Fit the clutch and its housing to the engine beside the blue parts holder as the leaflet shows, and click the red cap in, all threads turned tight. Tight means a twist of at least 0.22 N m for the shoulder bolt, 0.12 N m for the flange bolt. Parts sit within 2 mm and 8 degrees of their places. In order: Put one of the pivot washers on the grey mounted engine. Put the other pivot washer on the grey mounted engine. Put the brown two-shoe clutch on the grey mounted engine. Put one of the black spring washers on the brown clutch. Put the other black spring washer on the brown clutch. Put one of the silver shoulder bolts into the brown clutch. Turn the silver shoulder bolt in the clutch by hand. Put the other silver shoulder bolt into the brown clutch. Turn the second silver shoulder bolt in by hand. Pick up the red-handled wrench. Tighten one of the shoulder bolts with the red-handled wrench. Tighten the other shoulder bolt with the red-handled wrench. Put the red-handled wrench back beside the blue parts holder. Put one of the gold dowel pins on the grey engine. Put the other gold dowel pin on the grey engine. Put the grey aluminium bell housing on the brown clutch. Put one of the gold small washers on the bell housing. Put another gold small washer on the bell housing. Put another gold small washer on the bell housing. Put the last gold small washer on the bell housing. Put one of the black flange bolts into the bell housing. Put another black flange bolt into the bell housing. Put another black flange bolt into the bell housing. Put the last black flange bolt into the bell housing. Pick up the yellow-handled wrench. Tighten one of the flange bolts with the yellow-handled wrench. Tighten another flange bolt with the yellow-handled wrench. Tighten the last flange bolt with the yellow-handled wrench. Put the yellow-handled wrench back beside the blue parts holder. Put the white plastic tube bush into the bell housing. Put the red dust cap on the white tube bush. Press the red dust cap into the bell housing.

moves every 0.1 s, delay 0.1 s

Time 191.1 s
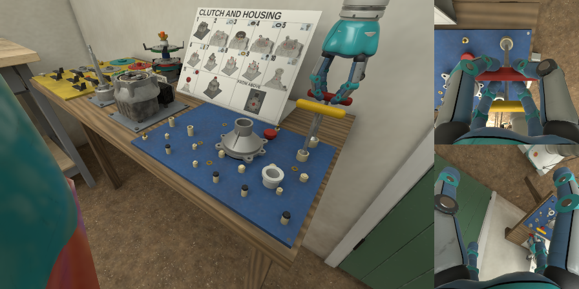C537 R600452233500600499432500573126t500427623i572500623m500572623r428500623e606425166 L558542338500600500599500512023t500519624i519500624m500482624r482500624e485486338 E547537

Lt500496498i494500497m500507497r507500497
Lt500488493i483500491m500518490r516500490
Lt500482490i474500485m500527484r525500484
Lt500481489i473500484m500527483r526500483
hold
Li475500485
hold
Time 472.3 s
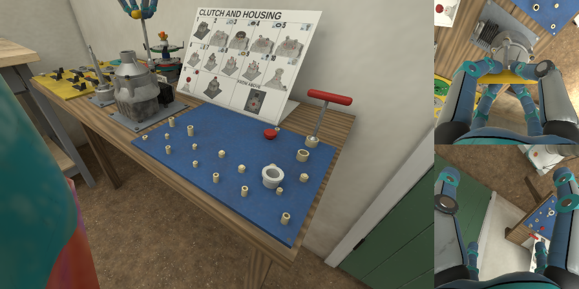C537 R600452233500600499432500573126t500427623i572500623m500572623r428500623e606425166 L457511381500600500573500432019t500515622i516500622m500483622r484500622e403452332 E547537

L499499500501442499500t499483490i480508489m496521488r524507485
L500497500501442500500t499483490i480508489m496521488r524507485
L499499499500442500500t499483490i480508489m496521488r524507485
L500499499500443499500t499483490i480508489m496521488r524507485
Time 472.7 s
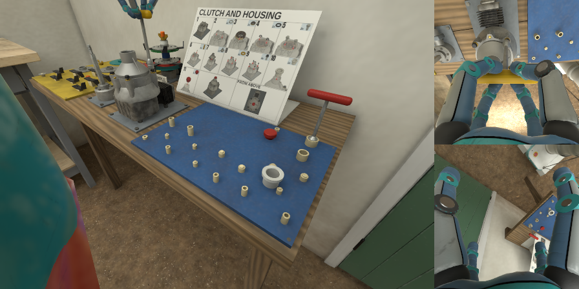C537 R600452233500600499432500573126t500427623i572500623m500572623r428500623e606425166 L457511381500600500599500510019t500515622i516500622m500483622r484500622e404451332 E547537

L499498499501443499500t499483490i480508489m496521488r524507485
L499498499501443500500t499483490i480508489m496521488r524507485
L499498500500442500500t499483490i480508489m496521488r524507485
L500499500500442499500t499483490i480508489m496521488r524507485
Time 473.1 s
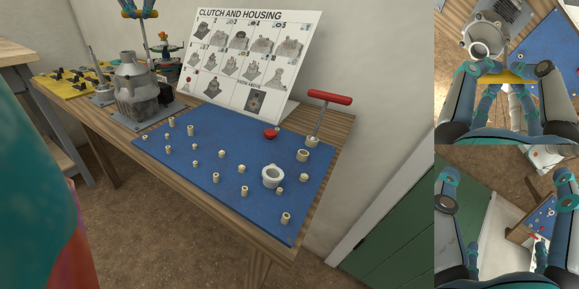C537 R600452233500600499432500573126t500427623i572500623m500572623r428500623e606425166 L457511381500600500558500581019t500515622i516500622m500483622r484500622e403451331 E547537

L500499499501443499500t499483490i480508489m496521488r524507485
L499498499501443500500t499483490i480508489m496521488r524507485
L499498499500442500500t499483490i480508489m496521488r524507485
L500498500500442499500t499483490i480508489m496521488r524507485
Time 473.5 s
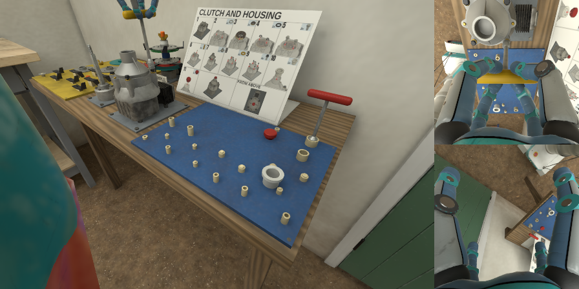C537 R600452233500600499432500573126t500427623i572500623m500572623r428500623e606425166 L457511381500600500477500597019t500515622i516500622m500483622r484500622e403451331 E547537

L500498500500443499500t499483490i480508489m496521488r524507485
L499498499500443500500t499483490i480508489m496521488r524507485
L499499499500442500500t499483490i480508489m496521488r524507485
L499499499501444500500t499483490i480508489m496521488r524507485
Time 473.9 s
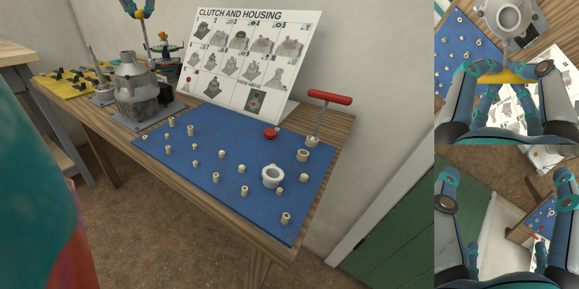C537 R600452233500600499432500573126t500427623i572500623m500572623r428500623e606425166 L457511381500600500412500547019t500515622i516500622m500483622r484500622e403451331 E547537

L500498500501455500500t499483490i480508489m496521488r524507485
L500498500500467499500t499483490i480508489m496521488r524507485
L500499499500482499500t499483490i480508489m496521488r524507485
L499499499500494500500t499483490i480508489m496521488r524507485
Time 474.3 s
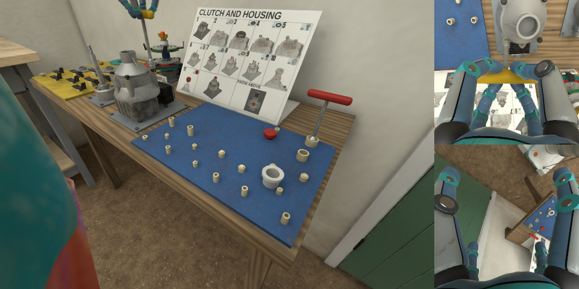C537 R600452233500600499432500573126t500427623i572500623m500572623r428500623e606425166 L457511381501600500401501489019t500515622i516500622m500483622r484500622e403451331 E547537

Lt499483490i480508489m496521488r524507485
L499498500500500500500t499483490i480508489m496521488r524507485
Lt499483490i480508489m496521488r524507485
L499499499t499483490i480508489m496521488r524507485
Lt499483490i480508489m496521488r524507485
L500500498t499483490i480508489m496521488r524507485
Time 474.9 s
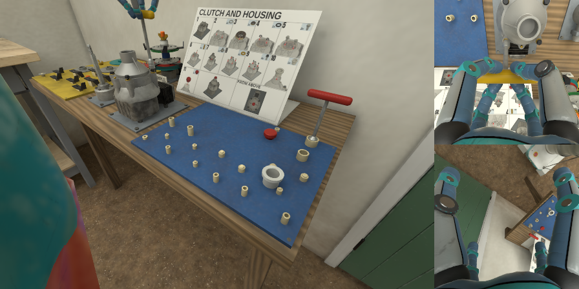C537 R600452233500600499432500573126t500427623i572500623m500572623r428500623e606425166 L457511381500600500401500487019t500515622i516500622m500483622r484500622e403451331 E547537

L500502499t499483490i480508489m496521488r524507485
L499503499t499483490i480508489m496521488r524507485
L499503500t499483490i480508489m496521488r524507485
Lt499483490i480508489m496521488r524507485
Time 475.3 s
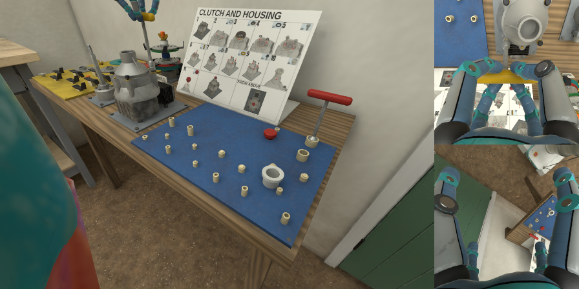C537 R600452233500600499432500573126t500427623i572500623m500572623r428500623e606425166 L457512381500600500401500487019t500515622i516500622m500483622r484500622e403451331 E547537

Lt499483490i480508489m496521488r524507485
Lt499483490i480508489m496521488r524507485
Lt499483490i480508489m496521488r524507485
L500500499500502500500t499483490i480508489m496521488r524507485
L500500499500511500500t499483490i480508489m496521488r524507485
L499499499500523501500t499483490i480508489m496521488r524507485
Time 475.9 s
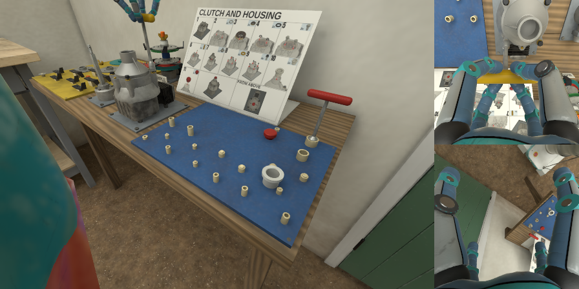C537 R600452233500600499432500573126t500427623i572500623m500572623r428500623e606425166 L457513381500600500401500488019t500515622i516500622m500483622r484500622e403452331 E547537

L499499500500537501500t499483490i480508489m496521488r524507485
L500499500500548500500t499483490i480508489m496521488r524507485
L500499500499553500500t499483490i480508489m496521488r524507485
L500499499499555501500t499483490i480508489m496521488r524507485
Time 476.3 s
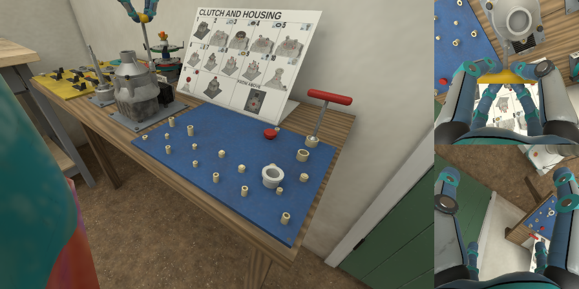C537 R600452233500600499432500573126t500427623i572500623m500572623r428500623e606425166 L457512381500600500407500537019t500515622i516500622m500483622r484500622e403452331 E547537

L500499499500556501500t499483490i480508489m496521488r524507485
L500499500500556500500t499483490i480508489m496521488r524507485
L499499500500555500500t499483490i480508489m496521488r524507485
L499499499499555501500t499483490i480508489m496521488r524507485
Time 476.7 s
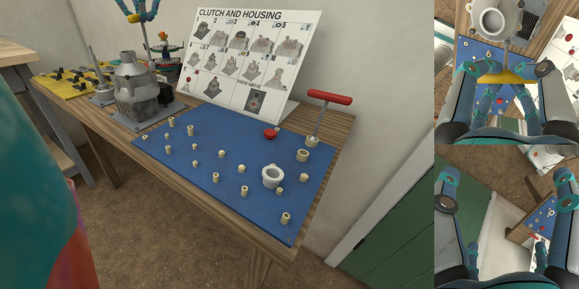C537 R600452233500600499432500573126t500427623i572500623m500572623r428500623e606425166 L457513381500600500464500593019t500515622i516500622m500483622r484500622e403452332 E547537

L499499499499556501500t499483490i480508489m496521488r524507485
L500499500500556500500t499483490i480508488m496521488r524507485
L500500500500555500500t499483490i480508488m496521488r524507485
L499499499500555501500t499483490i480508489m496521488r524507485
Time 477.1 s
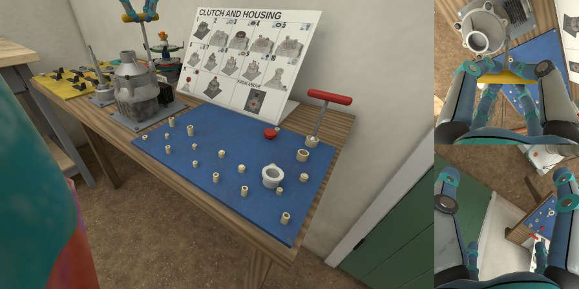C537 R600452233500600499432500573126t500427623i572500623m500572623r428500623e606425166 L457513381500600500544500590019t500515622i516500622m500483622r484500622e403452332 E547537

L499499499499556501500t499483490i480508489m496521488r524507485
L499500500499556501500t499483490i480508489m496521488r524507485
L500500499499555500500t499483490i480508489m496521488r524507485
L499499499499555500500t499483490i480508489m496521488r524507485
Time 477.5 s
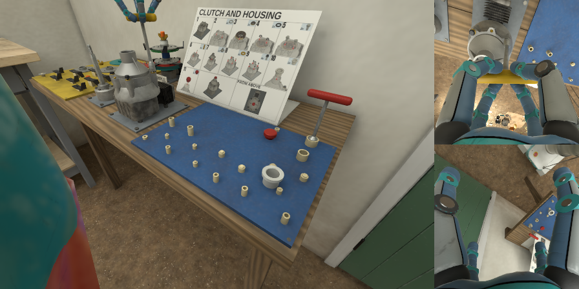C537 R600452233500600499432500573126t500427623i572500623m500572623r428500623e606425166 L457513381500600500596500529019t500515622i516500622m500483622r484500622e403453332 E547537

L499499500500556501500t499483490i480508489m496521488r524507485
L499499500500556501500t499483490i480508489m496521488r524507485
L500499499499555501500t499483490i480508489m496521488r524507485e501498500
L500499499499555500500t499483490i480508489m496521488r524507485
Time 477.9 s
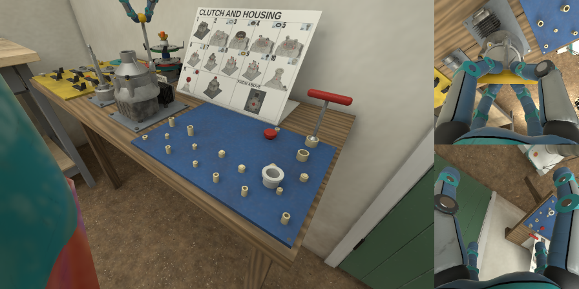C537 R600452233500600499432500573126t500427623i572500623m500572623r428500623e606425166 L457513381500600500587500450019t500515622i516500622m500483622r484500622e403453332 E547537

L499499500500556500500t499483490i480508489m496521488r524507485
L499499500500556501500t499483490i480508489m496521488r524507485
L499499499500555501500t499483490i480508489m496521488r524507485
L500499500499552501500t499483490i480508489m496521488r524507485
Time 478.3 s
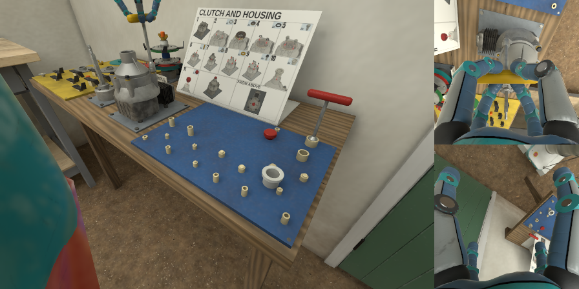C537 R600452233500600499432500573126t500427623i572500623m500572623r428500623e606425166 L457513381500600500523500403019t500515622i516500622m500483622r484500622e403452332 E547537

L499499500499543500500t499483490i480508489m496521488r524507485
L499499500500531500500t499483490i480508489m496521488r524507485
L499499499500513500500t499483490i480508489m496521488r524507485
L500499499500499500500t499483490i480508489m496521488r524507485
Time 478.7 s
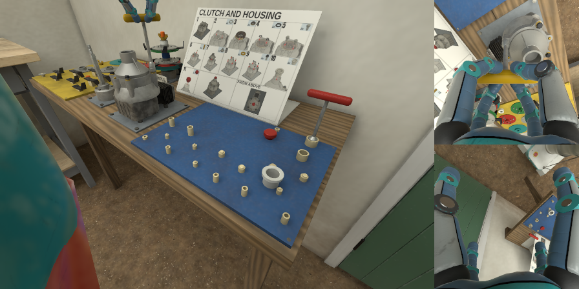C537 R600452233500600499432500573126t500427623i572500623m500572623r428500623e606425166 L457513381500600500461500408019t500515622i516500622m500483622r484500622e403453332 E547537

L500496500500495500500t499483490i480508489m496521488r524507485
L500494500500493500500t499483490i480508489m496521488r524507485
L500494500501480500500t499483490i480508489m496521488r524507485
L499496499501464500500t499483490i480508489m496521488r524507485
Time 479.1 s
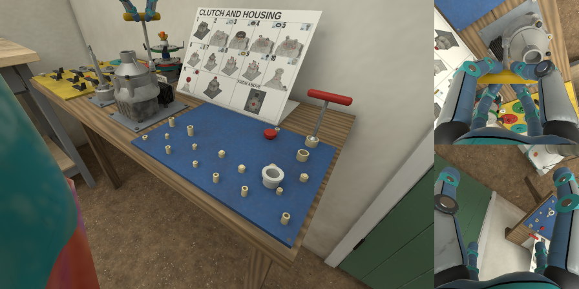C537 R600452233500600499432500573126t500427623i572500623m500572623r428500623e606425166 L457512381500600500465500406019t500515622i516500622m500483622r484500622e403453332 E547537

L499497499500452500500t499483490i480508489m496521488r524507485
L499498499500446500500t499483490i480508489m496521488r524507485
L500498499501443499500t499483490i480508489m496521488r524507485
L500498499501443499500t499483490i480508489m496521488r524507485
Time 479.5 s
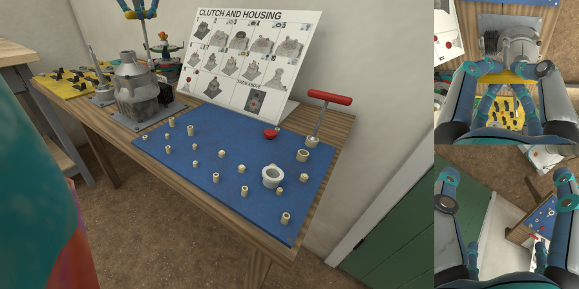C537 R600452233500600499432500573126t500427623i572500623m500572623r428500623e606425166 L457511381499600500528500404019t500515622i516500622m500483622r484500622e403453332 E547537

L499498499501443499500t499483490i480508489m496521488r524507485
L499499500500442499500t499483490i480508489m496521488r524507485
L500499500500442499500t499483490i480508489m496521488r524507485
L500499499500443500500t499483490i480508489m496521488r524507485
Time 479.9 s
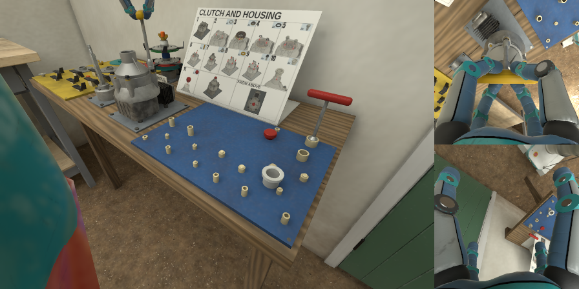C537 R600452233500600499432500573126t500427623i572500623m500572623r428500623e606425166 L457511381500600500591500458019t500515622i516500622m500483622r484500622e403453332 E547537

L499498499501443500500t499483490i480508489m496521488r524507485e501496499
L499498499501442500500t499483490i480508489m496521488r524507485
L500497499501442499500t499483490i480508489m496521488r524507485
L499499499500442499500t499483490i480508489m496521488r524507485
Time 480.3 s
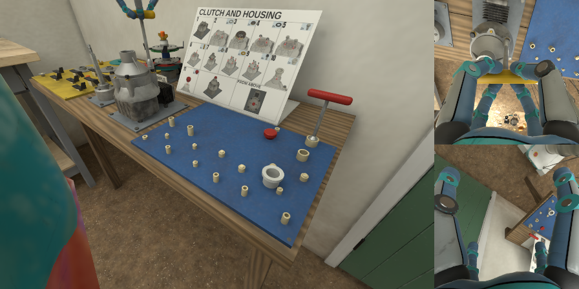C537 R600452233500600499432500573126t500427623i572500623m500572623r428500623e606425166 L457511380500600500591500540019t500515622i516500622m500483622r484500622e403452331 E547537

L499499500500443499500t499483490i480508489m496521488r524507485
L499499500500443500500t499483490i480508489m496521488r524507485
L500498499501442500500t499483490i480508489m496521488r524507485
L500498499501442500500t499483490i480508489m496521488r524507485
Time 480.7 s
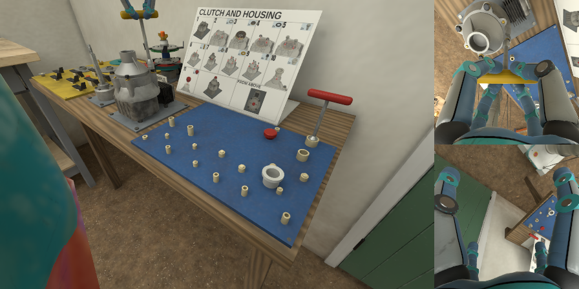C537 R600452233500600499432500573126t500427623i572500623m500572623r428500623e606425166 L457511380500600499530501595019t500515622i516500622m500483622r484500622e403452331 E547537

L499498499501443499500t499483490i480508489m496521488r524507485
L499499500500443499500t499483490i480508489m496521488r524507485
L499499500500442500500t499483490i480508489m496521488r524507485
L500499499500442500500t499483490i480508489m496521488r524507485
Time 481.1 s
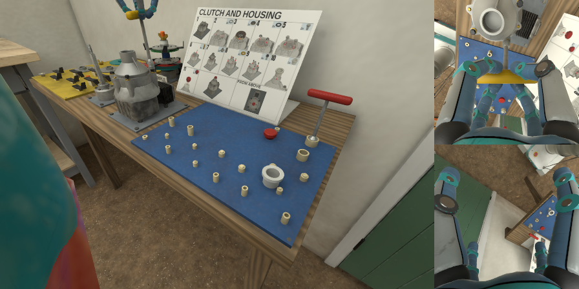C537 R600452233500600499432500573126t500427623i572500623m500572623r428500623e606425166 L457511380501600500448500586019t500515622i516500622m500483622r484500622e403452331 E547537

L500498499501443499500t499483490i480508489m496521488r524507485
L500498499501445499500t499483490i480508489m496521488r524507485
L499498499500454500500t499483490i480508489m496521488r524507485
L499498499500467500500t499483490i480508489m496521488r524507485
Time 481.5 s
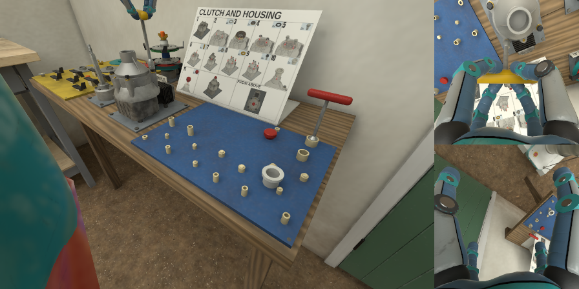C537 R600452233500600499432500573126t500427623i572500623m500572623r428500623e606425166 L457511380500600501402500519019t500515622i516500622m500483622r484500622e403452331 E547537

L500498500500482500500t499483490i480508489m496521488r524507485
Lt499483490i480508489m496521488r524507485
Lt499483491i480508489m496521488r524507485
Lt499483491i480508489m496521488r524507485
